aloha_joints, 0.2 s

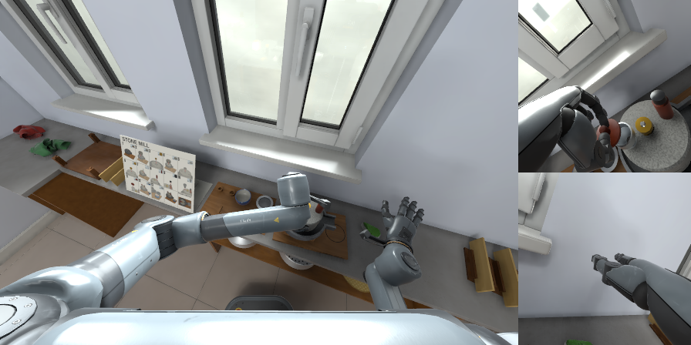R joints -39 12 3 114 -56 -29 97, 395 -455 191, 54 -20 -82, 50 -71 50, 47, tips 71 87 86, 34 146 93, 6 155 100, -22 148 93. L joints 40 14 -69 105 6 -85 69, 470 -131 247, 4 -2 -100, -96 28 -4, 2, tips 17 -32 107, 25 -55 109, 6 -45 64, -13 -42 57. Torso joints 773. Base. Head 0 50. Camera 127 -1 783, 64 0 -77, 0 -100 0
[0.694, 0.253, -1.208, 1.839, 0.101, -1.486, 1.197, 0.02, 0.017, -0.032, 0.107, 0.025, -0.055, 0.109, 0.006, -0.045, 0.064, -0.013, -0.042, 0.057, -0.683, 0.205, 0.057, 1.990, -0.973, -0.502, 1.699, 0.49, 0.071, 0.087, 0.086, 0.034, 0.146, 0.093, 0.006, 0.155, 0.100, -0.022, 0.148, 0.093, 0.773, 0.000, 0.000, 0.000, 0.002, 0.873]

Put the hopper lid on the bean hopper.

[0.698, 0.237, -1.225, 1.804, 0.102, -1.442, 1.191, 0.00, 0.018, -0.036, 0.106, 0.025, -0.052, 0.107, 0.006, -0.045, 0.064, -0.013, -0.041, 0.057, -0.683, 0.205, 0.056, 1.991, -0.972, -0.502, 1.699, 0.49, 0.071, 0.087, 0.086, 0.034, 0.146, 0.092, 0.006, 0.157, 0.097, -0.022, 0.148, 0.093, 0.772, 0.000, 0.000, 0.000, 0.005, 0.872]
